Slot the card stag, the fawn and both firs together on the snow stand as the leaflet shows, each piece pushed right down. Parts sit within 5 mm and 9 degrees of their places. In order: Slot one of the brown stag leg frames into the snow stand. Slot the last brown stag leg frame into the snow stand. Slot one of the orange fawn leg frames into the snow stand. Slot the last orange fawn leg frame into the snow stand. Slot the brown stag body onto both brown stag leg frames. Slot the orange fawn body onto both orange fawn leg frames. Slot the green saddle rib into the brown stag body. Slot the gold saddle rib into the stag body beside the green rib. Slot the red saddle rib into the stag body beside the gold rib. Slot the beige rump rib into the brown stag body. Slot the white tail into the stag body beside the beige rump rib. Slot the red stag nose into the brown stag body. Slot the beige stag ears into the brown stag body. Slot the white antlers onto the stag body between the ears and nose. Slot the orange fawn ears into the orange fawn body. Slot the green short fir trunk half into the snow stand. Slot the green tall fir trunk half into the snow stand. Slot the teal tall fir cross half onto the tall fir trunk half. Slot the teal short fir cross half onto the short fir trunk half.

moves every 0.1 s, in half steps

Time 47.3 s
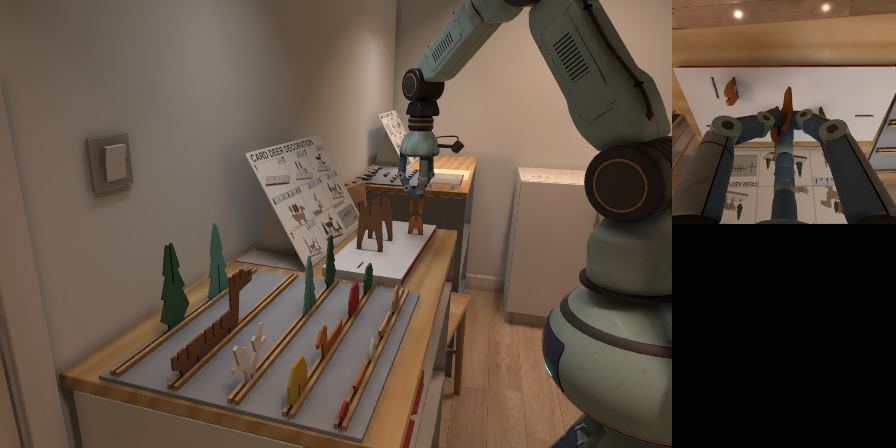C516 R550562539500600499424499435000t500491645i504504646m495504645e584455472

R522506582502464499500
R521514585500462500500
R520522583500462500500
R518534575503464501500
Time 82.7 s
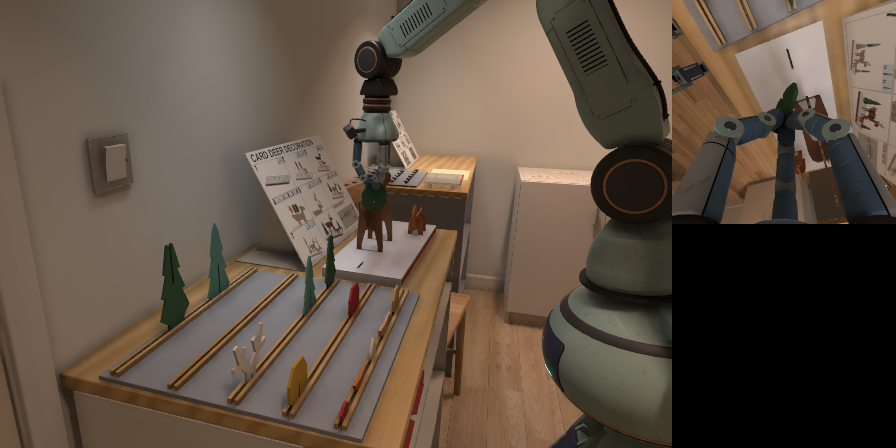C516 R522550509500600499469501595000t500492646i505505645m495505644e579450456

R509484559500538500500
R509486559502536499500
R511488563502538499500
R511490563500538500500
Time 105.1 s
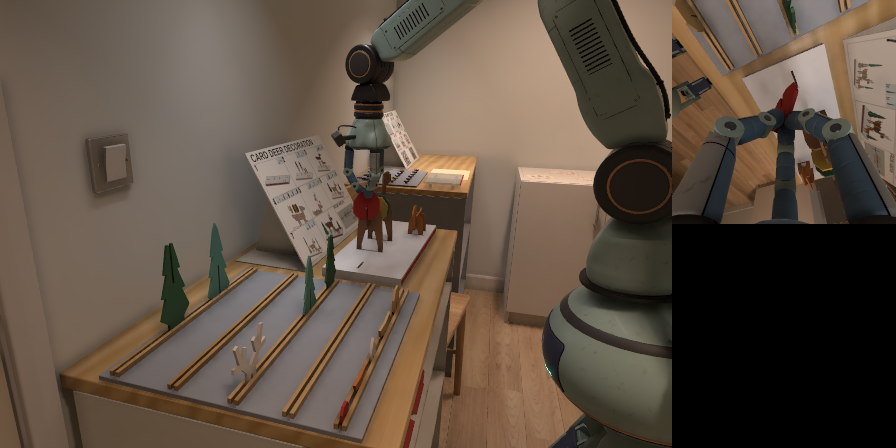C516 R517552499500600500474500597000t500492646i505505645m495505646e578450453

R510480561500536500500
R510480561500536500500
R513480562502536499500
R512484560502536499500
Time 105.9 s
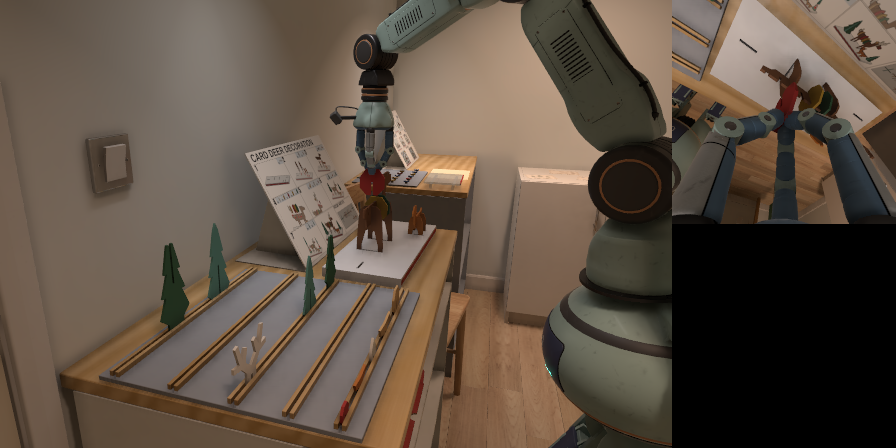C516 R522546526500600500527500596000t500492646i505505645m495505646e576455465

R511512554500522500500
R508520538500514500500
R504524518
R501516508
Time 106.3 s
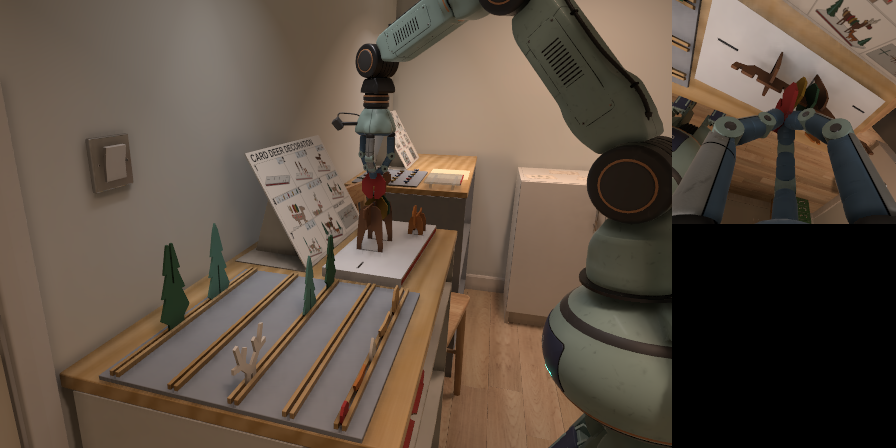C516 R523550533500600499535501594000t500492646i505505645m495505646e574459471

R501504502503500501500
R500500500
hold
hold
R499504498
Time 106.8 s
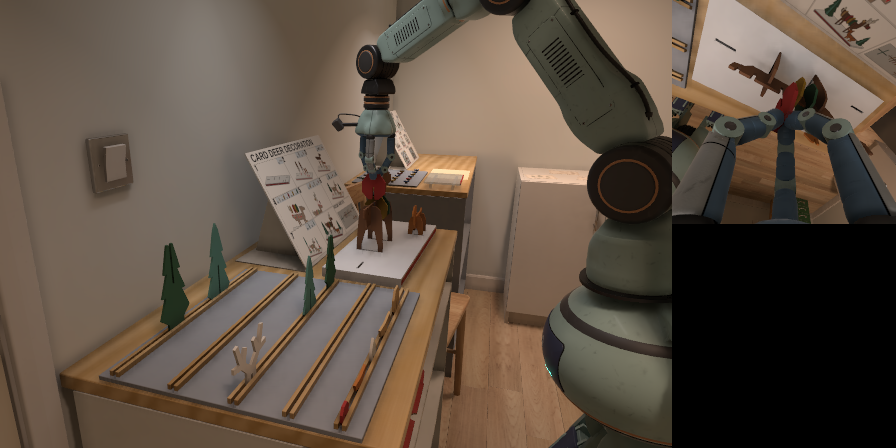C516 R523550534500600500535500594000t500492646i505505645m495505646e575459471

R501508497500502500500
R501512497
R501518497
R500524500
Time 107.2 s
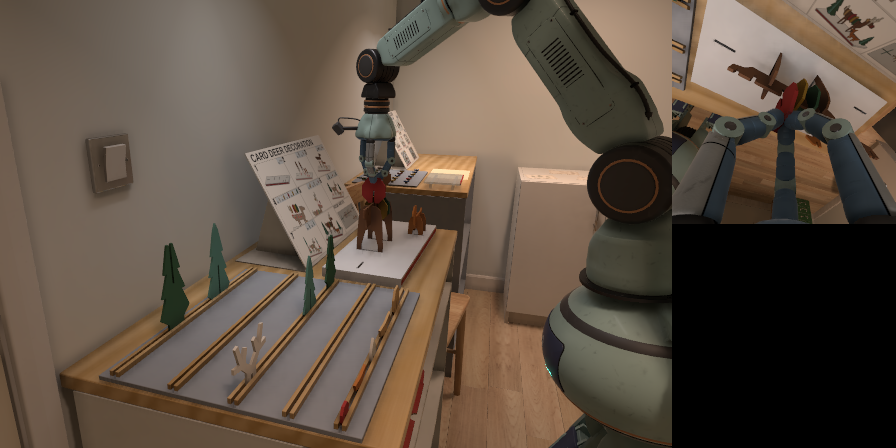C516 R523553533500600500536500593000t500492646i505505645m495505646e574459471

R500528500
R500528500
R500524500
R500522500
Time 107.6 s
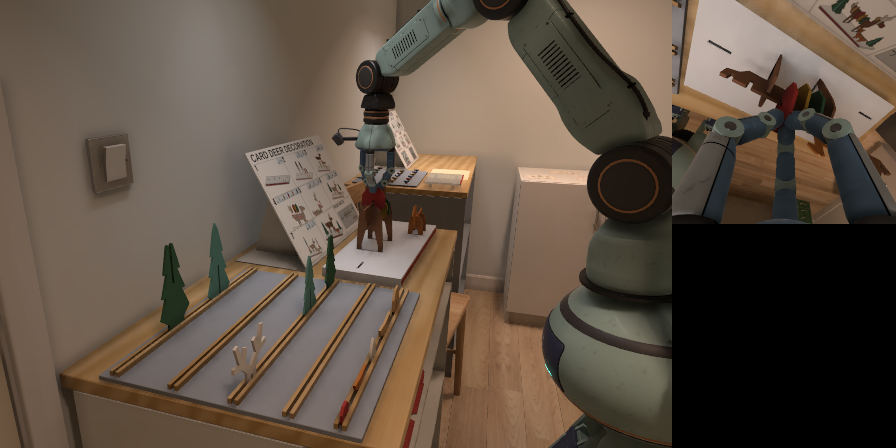C516 R523559533500600500536500593000t500492646i505505645m495505646e573461473

R502524499
R500524500
R500520500
R500512500
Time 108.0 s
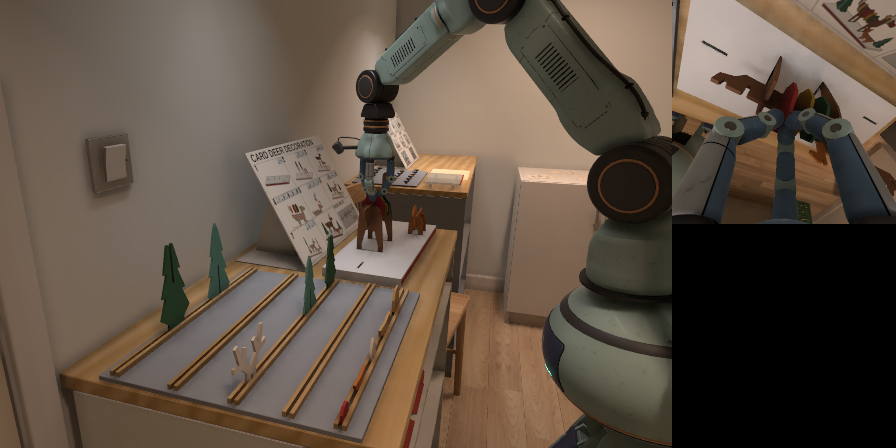C516 R523564533500600500536500593000t500492646i505505645m495505646e572462474

hold
hold
hold
Rt500517490i481488486m520487485
Rt500500501i499500500m501500500
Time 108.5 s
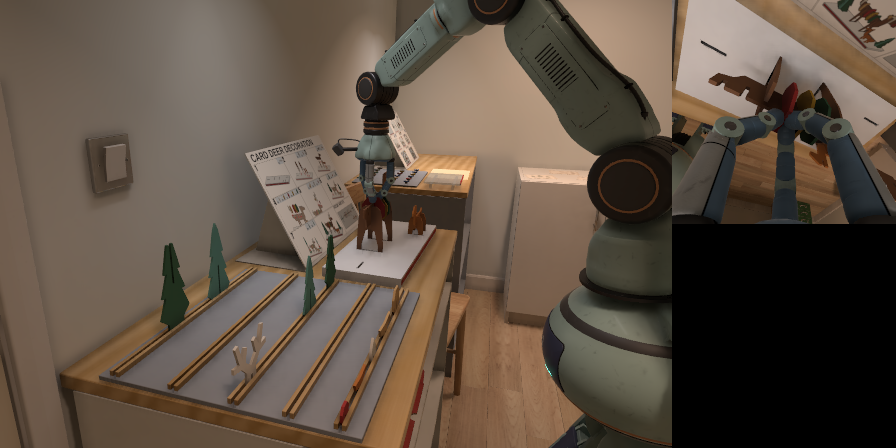C516 R523564533500600500536500593000t500492646i505505645m495505646e572462474

Rt500498500i502501500m498501500
Rt500496499i503502499m497502499
Rt500495499i504501500m494502499
Rt500494499i505501501m494501500
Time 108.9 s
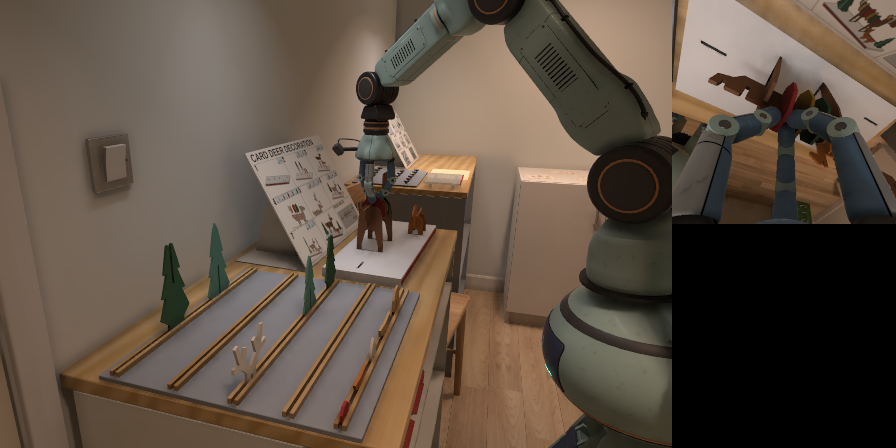C516 R523564533500600500536500593008t500487646i508507645m492507646e572462474

Rt500497500
Ri503500501
Rt500500501i502500501
Rm499500500
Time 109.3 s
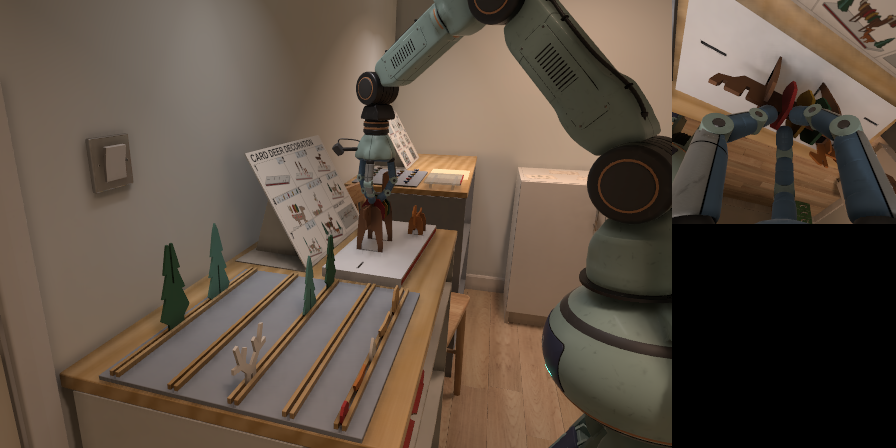C516 R523564533500600500536500593015t500484647i513508647m487508646e572462474

Ri501500500
Ri501500500
hold
R500494500t500498500i503502500m497501500
R500480500
R500472491500498500500i502501500
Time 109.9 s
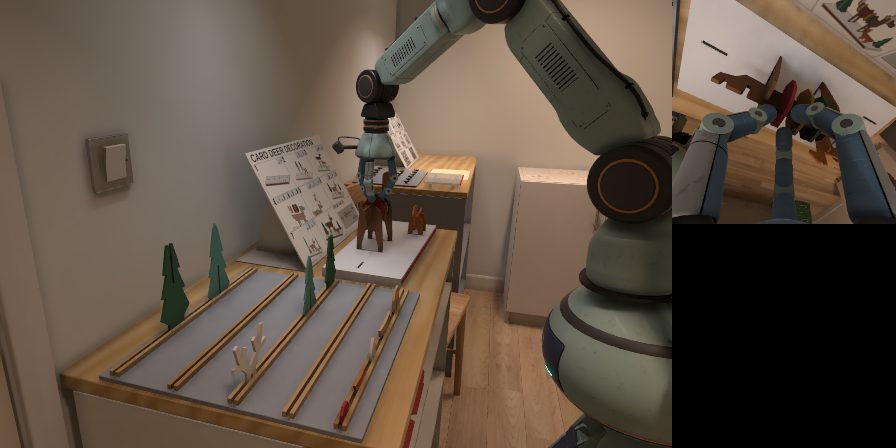C516 R523562533500600500536500593019t500482647i515509646m485509646e572462473

R503472477499496498500
R503478462499488498500
R500486452498478501500
R501496445498472501500
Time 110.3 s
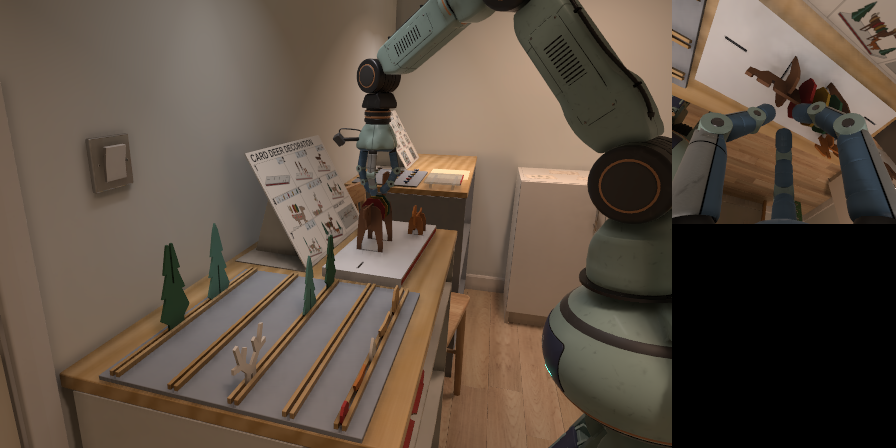C516 R523557526500600500527500596021t500482647i516509646m484509646e575457468

R504500441500468500500
R504502441500464500500
R502504442500464500500
R502506442500464500500
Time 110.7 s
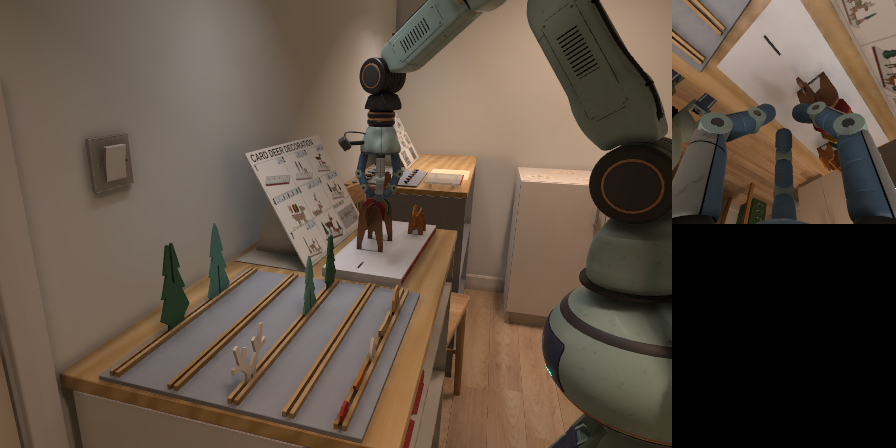C516 R524558513500600500501500600021t500482647i516509646m484509646e578452460

R502508442497466499500
R502510442497464499500
R502510442500464500500
R502510442500464500500
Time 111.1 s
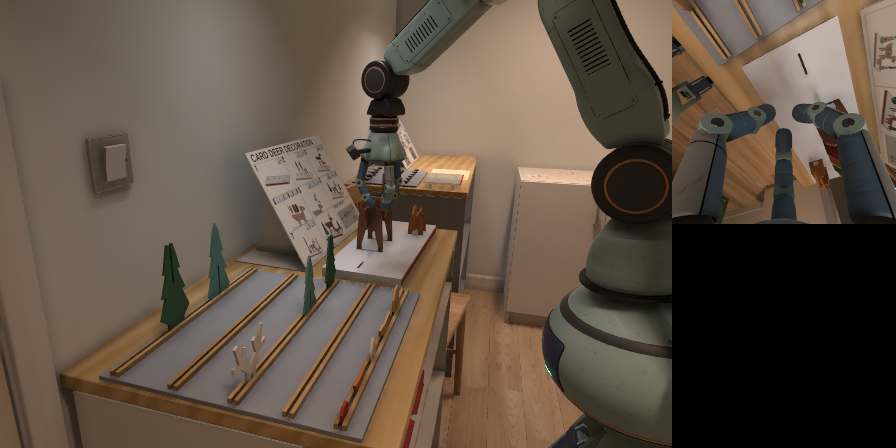C516 R525560500500600500474500596021t500482647i516509646m484509646e580450454

R502512442497464499500
R503514444497464499500
R503514444500466500500
R502514442500464500500
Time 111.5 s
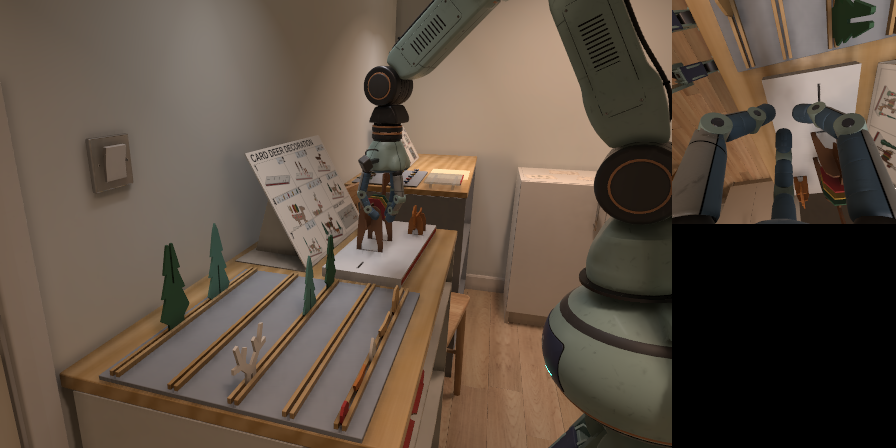C516 R525563487500600500448500586021t500482647i516509646m484509646e582448449

R503514444498464501500
R503516444498464501500
R503516444500466500500
R503518444500464500500
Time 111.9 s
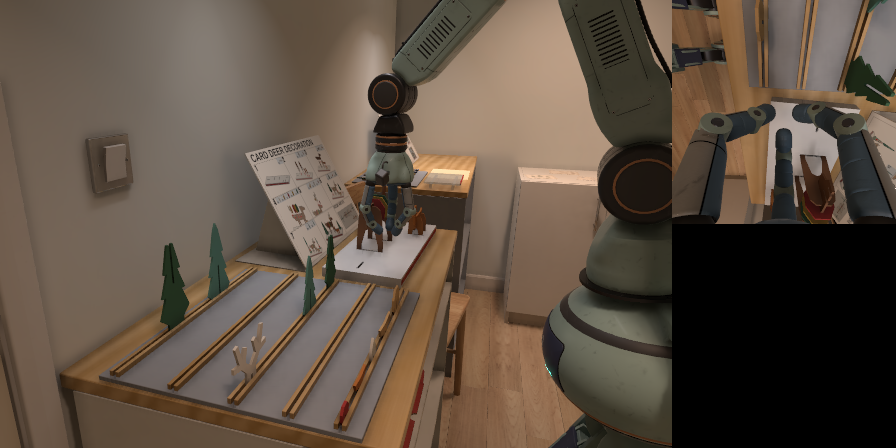C516 R526566474500600500427500568021t500482647i516509646m484509646e583446445

R502518446498464501500
R504520446497464499500
R502522446500466500500
R503526448500468500500
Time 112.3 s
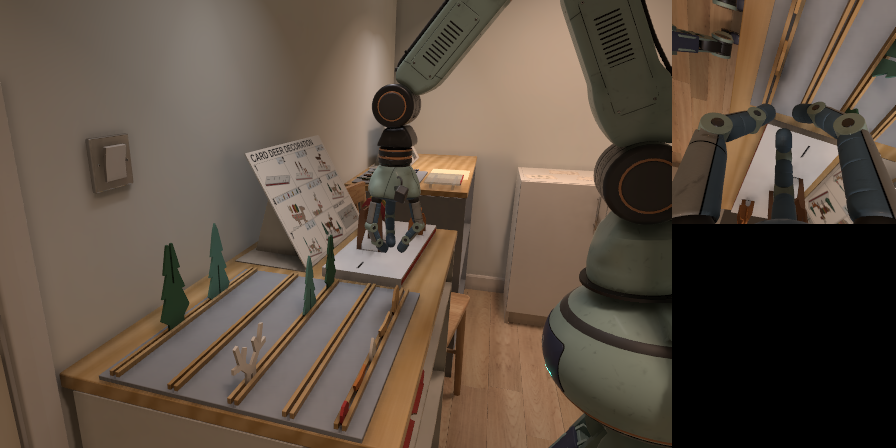C516 R527571463500600500411500546021t500482647i516509646m484509646e582446442

R504530450498474501500
R502530460498480501500
R501528473
R500522485500496500500
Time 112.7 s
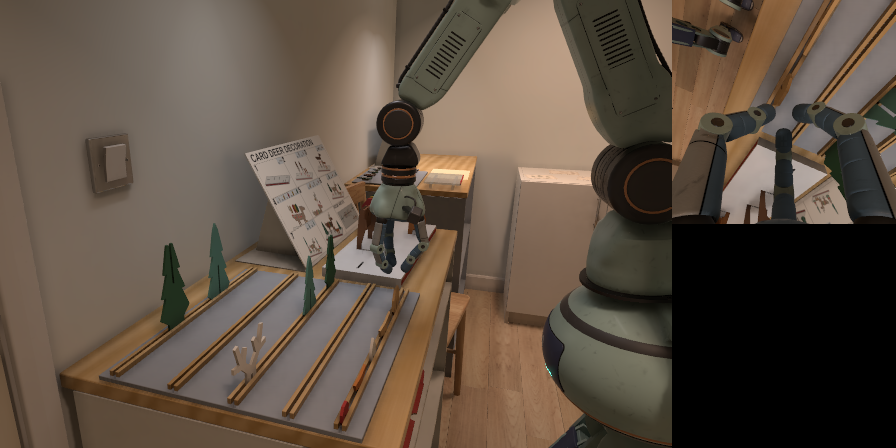C516 R527578454500600500405500532021t500482647i516509646m484509646e579447441

hold
R502502499
hold
hold
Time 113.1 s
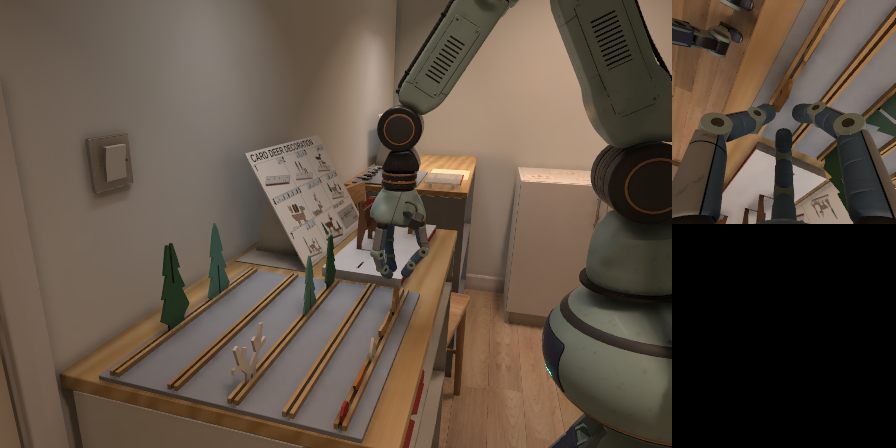C516 R527579453500600500405500531021t500482647i516509646m484509646e578448441

R500508500
R500518500
R502528499
R502534499t500506500i496498500m504498500
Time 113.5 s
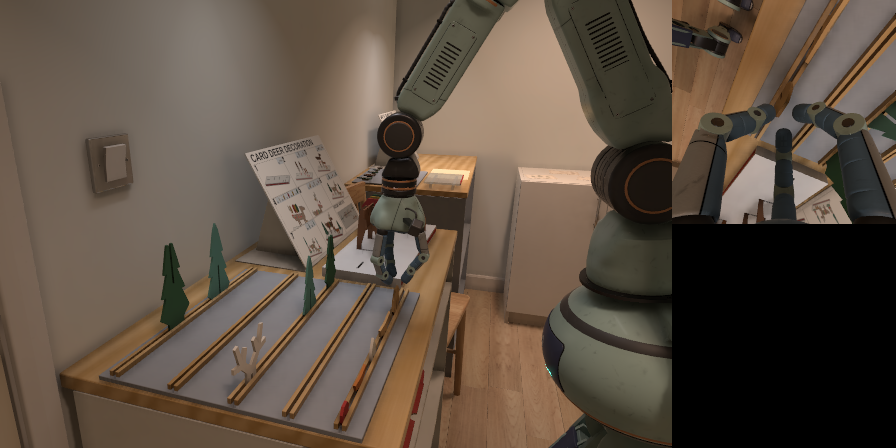C516 R528582453500600500405500531021t500482647i516509646m484509646e575449442

R500530500
R500522500t500506500i496498500m504498500
R502510499t500506500i496497500m504498500
Rt500505500i496497500m504498500
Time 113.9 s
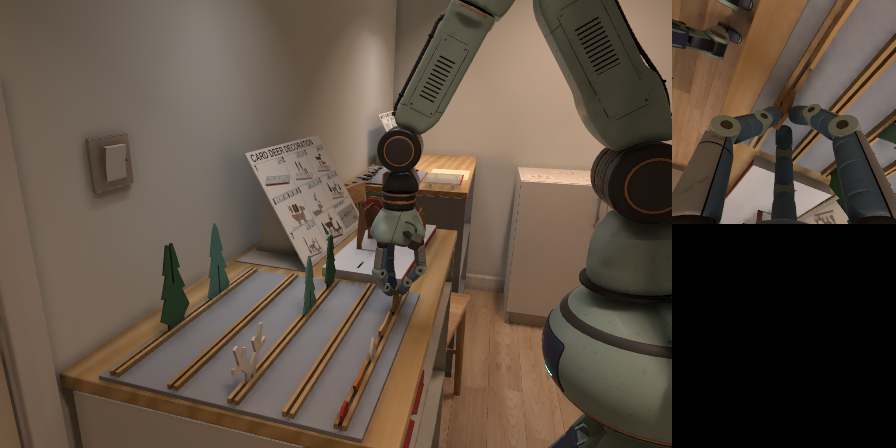C516 R528587453500600500405500531010t500489647i512507647m488507647e571451443

R500500500t500501500i500499500m504497500
Rm505497500
Rt500500499i501500499m505496499
Rt500508496i492495496m507495495
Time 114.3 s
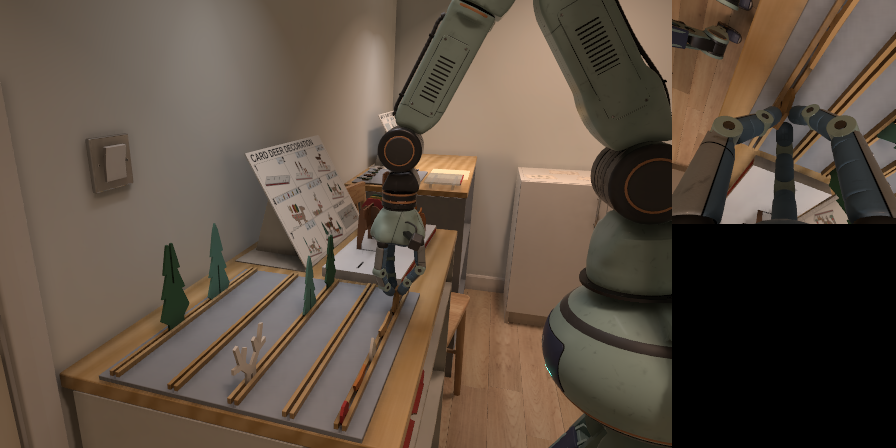C516 R528587453500600500405500531008t500488648i512507647m491506648e571451443

R500498500t500521488i477487484m521487483
R500486500t500531479i467481471m531481470
R499470503500502500500t500533475i468479468m532478466
R498458514500506500500t500532476i469479469m531478467
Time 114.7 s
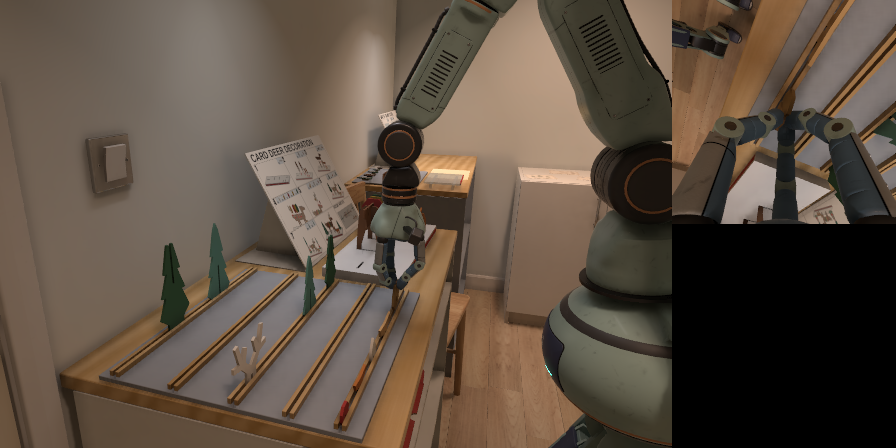C516 R528584453500600500405500532000t500492646i506506644m495506645e574450442

R494454527500512500500t500531477i468479468
R495458537500522500500m532479466
R495464544500530500500t500530477
R494466546500536500500
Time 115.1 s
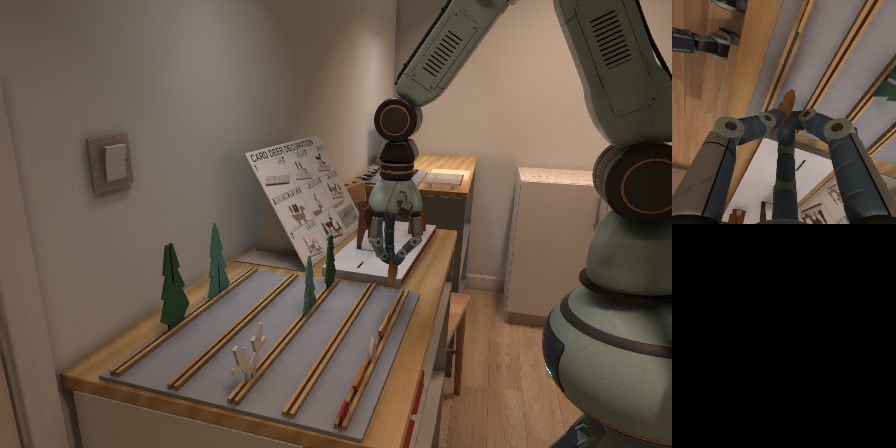C516 R527575461500600500411500546000t500492646i505506644m495506645e580447443

R493468549500538500500
R494470551499538498500
R494472551499538498500
R492472552502538499500
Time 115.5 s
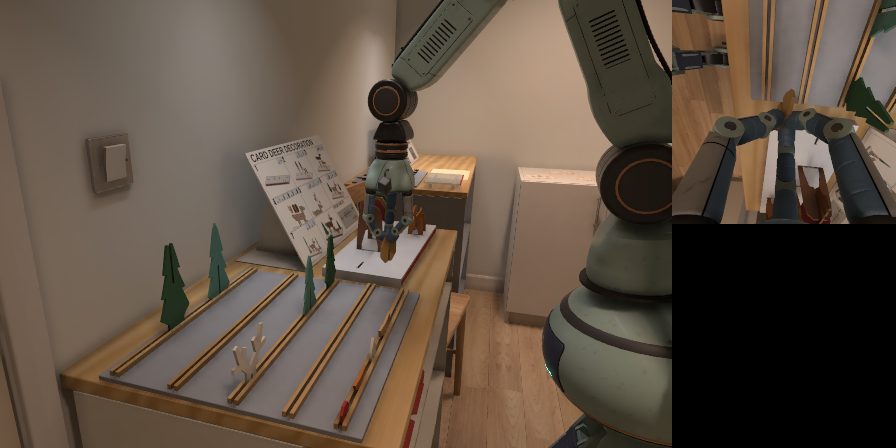C516 R525568472500600499428501570000t500492646i505506644m495506645e582447445

R492474552502538499500
R494474551500538500500
R493476553500538500500
R493476553502536499500
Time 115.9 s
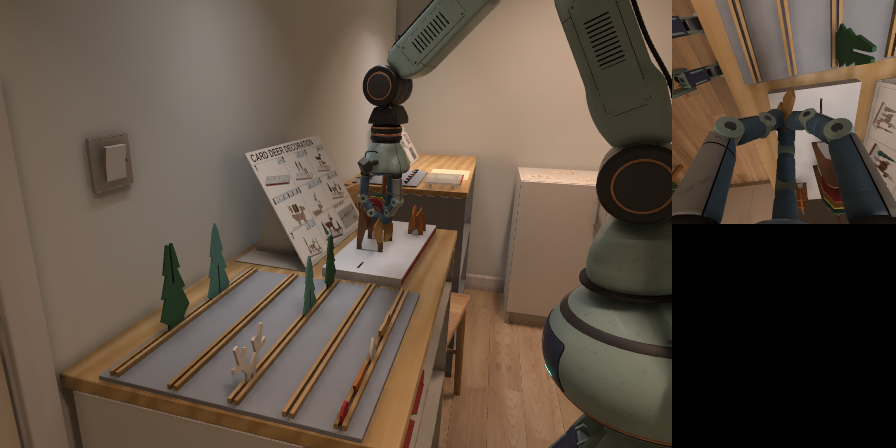C516 R524561485500600499455501589000t500492646i505506644m495506645e582447449

R493476553502536499500
R493478553502538499500
R493480553500538500500
R494478555500538500500
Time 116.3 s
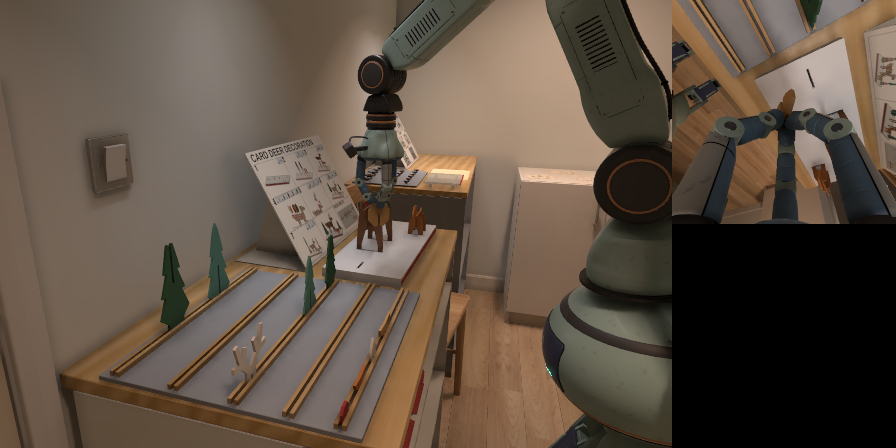C516 R522556496500600499482501598000t500492646i505506644m495506645e580449453

R494480555502538499500
R492482556502538499500
R491482554501536502500
R493486553500538500500
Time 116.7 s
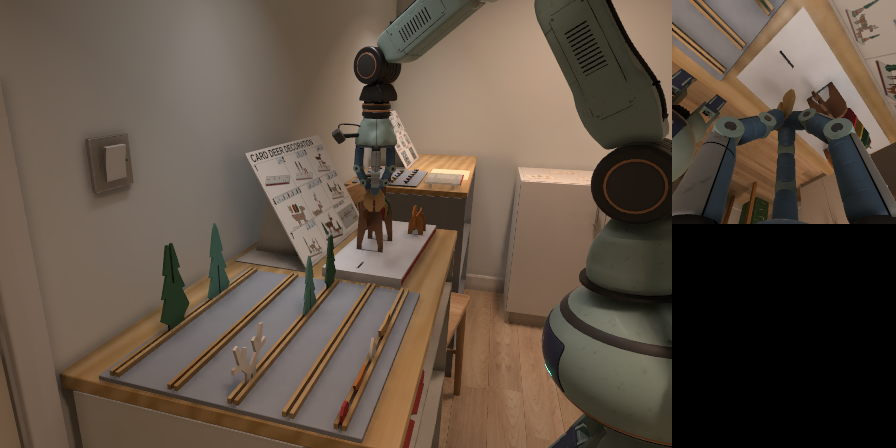C516 R521552507500600499508501600000t500492646i505506644m495506645e578451457

R494488555502536499500
R492492556502532499500
R493496553500526500500
R495508542500516500500
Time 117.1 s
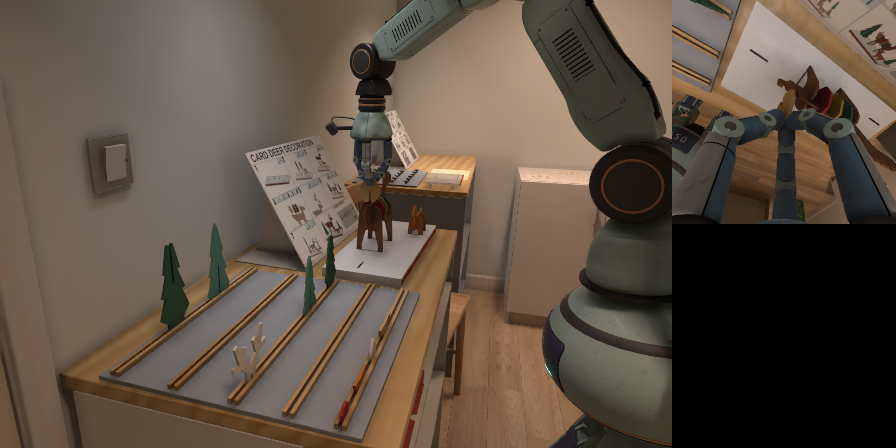C516 R519551520500600499533501594000t500492646i505506644m495506645e574456465

R498516529503508501500
R499512513503504501500
hold
hold
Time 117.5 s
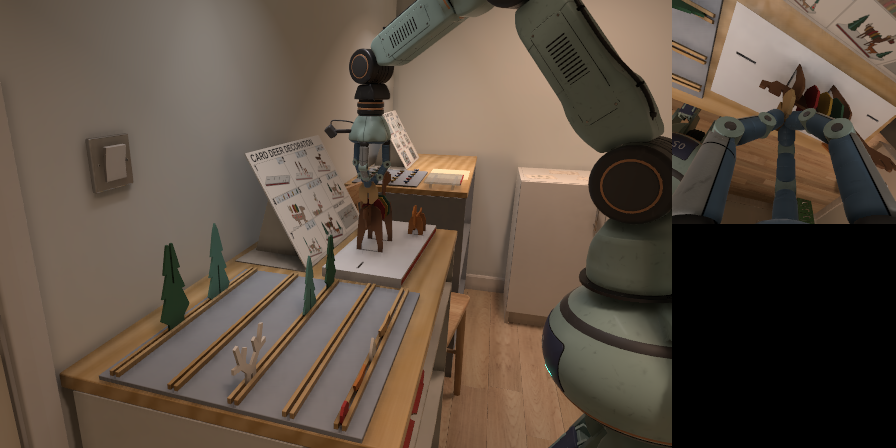C516 R519553523500600500536500593000t500492646i505506644m495506645e574457466

hold
R499502498
R500506496499500503500
R501512497
R502518499
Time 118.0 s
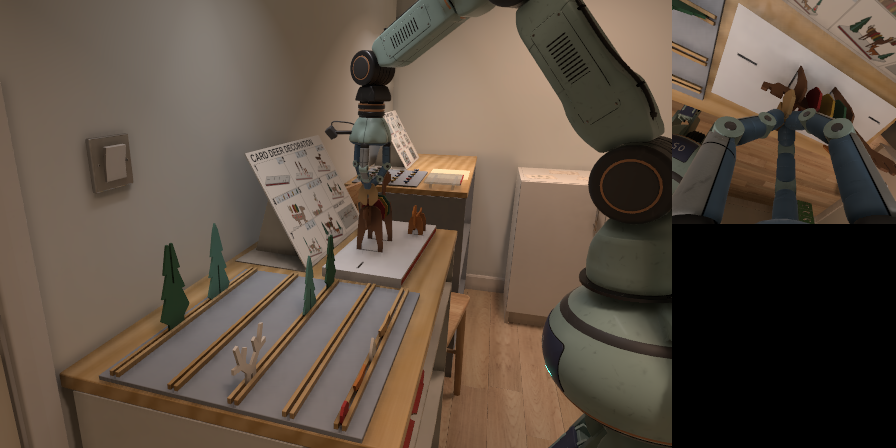C516 R519554523499600500536501593000t500492646i505506644m495506645e574457466

R500526500
R500528500
R500528500
R500526500
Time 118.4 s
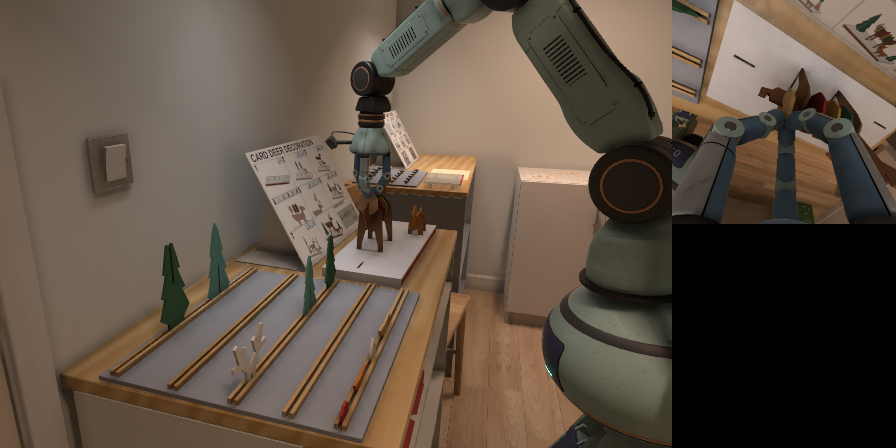C516 R519560523499600499536501593000t500492646i505506644m495506645e573458467

R500522500
R500520500
R500512500
hold
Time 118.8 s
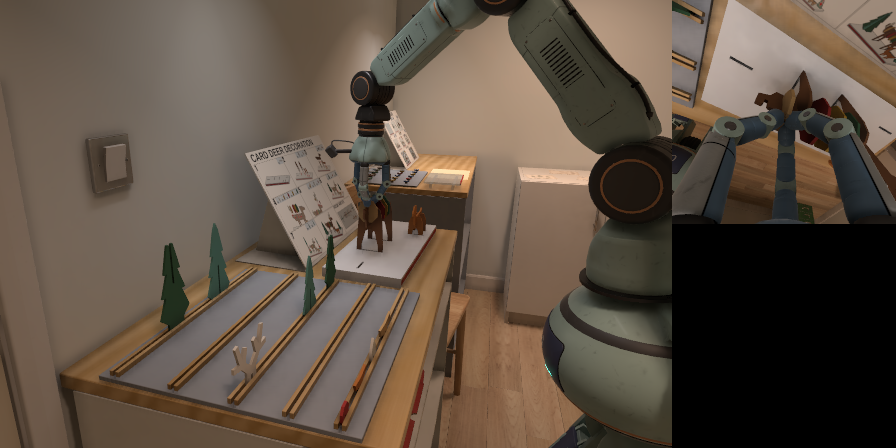C516 R519564523499600500536501593000t500492646i505506644m495506645e571459469

hold
Rt500524484i475483477m526482476
Rt500509496i490494494m510493494
Rt500499500i501500500m499500500
Rt500497500i502501500m498501500
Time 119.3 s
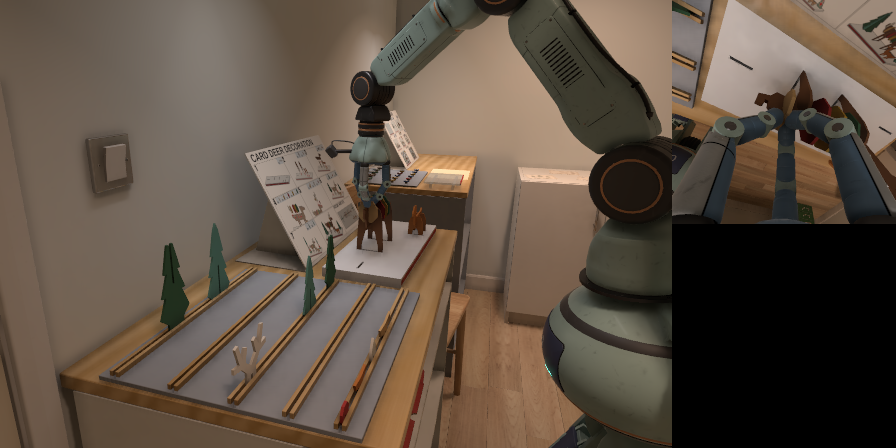C516 R519564523499600500536501593002t500491647i506506645m494506646e571459468

Rt500496499i504502499m496502499
Rt500493499i505502500m493503500
Rt500493500i506502502m493502501
Rt500495500i505501502m494501501
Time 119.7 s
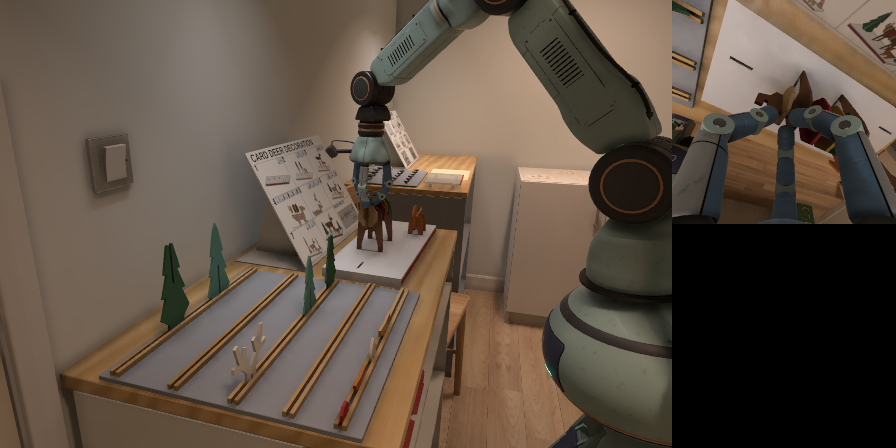C516 R519564523499600500536501593014t500483646i511508645m488509645e571459468

Rm496500501
Rt500500501i502500501
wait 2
Ri501500500
Rt500506500i496497500m503498501
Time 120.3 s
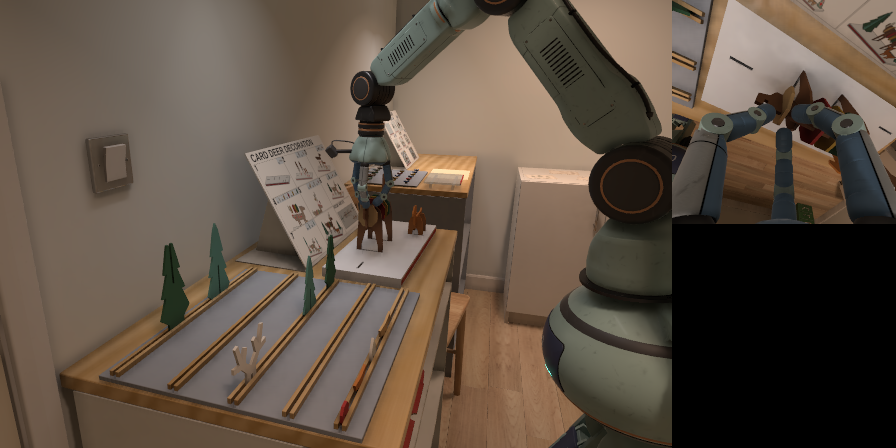C516 R519564523499600500536501593020t500482647i515509647m485509646e571459468

R498494501
R498490501t500506500i495497500m504498500
Rt500506500i495497500m505497500
Rt500506500i495497500m505497500
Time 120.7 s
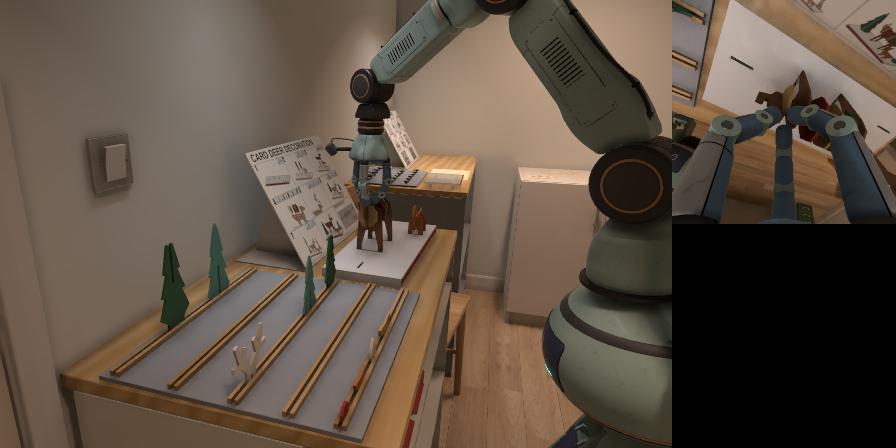C516 R519563523499600500536501593006t500490647i509505647m489506647e572459468

Rt500506500i495497500m505497500
Rt500505499i495497499m506497499
R500502500t500505498i494497497m506497497
Rt500506497i494496496m506496496
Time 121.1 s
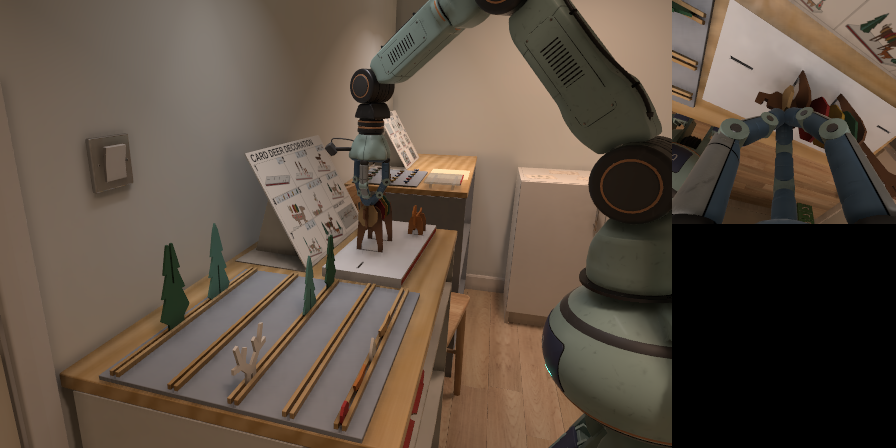C516 R519563523499600500536501593000t500493648i507504648m493504647e572459468

R500502500
R500504500i494496497m505497497
hold
hold
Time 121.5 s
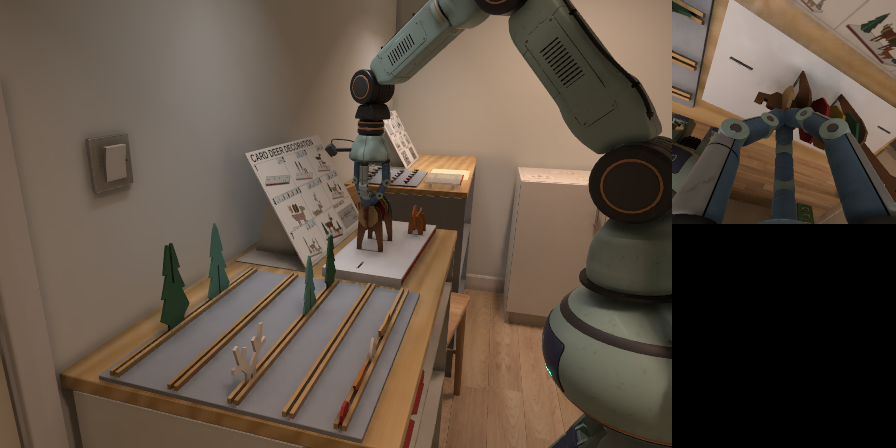C516 R519563523499600500536501593000t500494647i506504647m493504647e572459468

hold
R499488498t500504497i495497497
R500476496t500500498i499500498m501499498
R499474478500498500500t500492499i506503499m495503499
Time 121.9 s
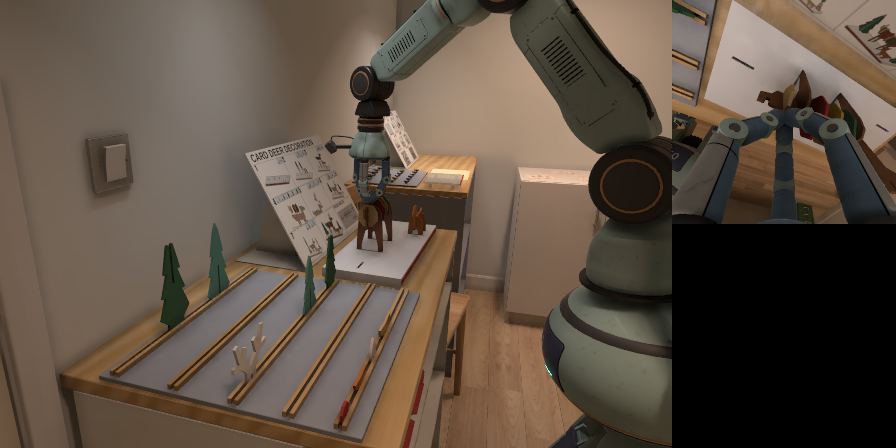C516 R519561522499600500536501593000t500493647i507504647m493504647e572458467

R498480457500494500500t500488500i510506500m491505500
R496488438500484500500
R497494425500474500500
R496500418499468498500t500499500i502501500
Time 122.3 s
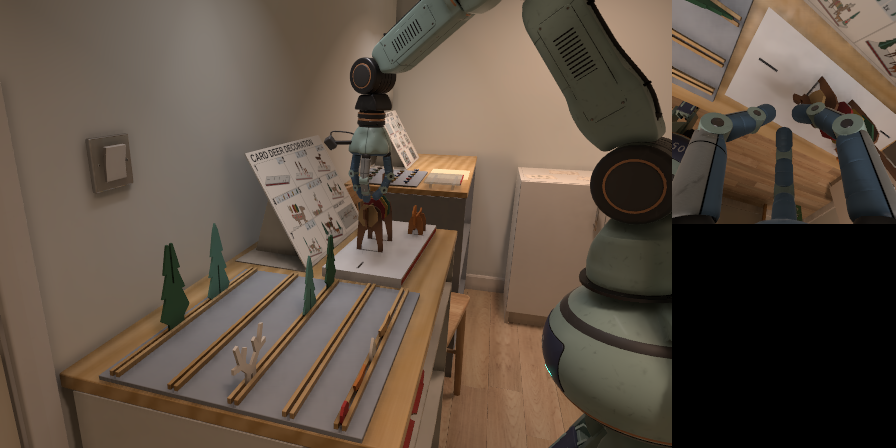C516 R518558510499600500525500597020t500482647i516510647m485509646e575453460

R496502418499464498500
R496506423500464500500
R497508420498464501500
R497508420497464499500
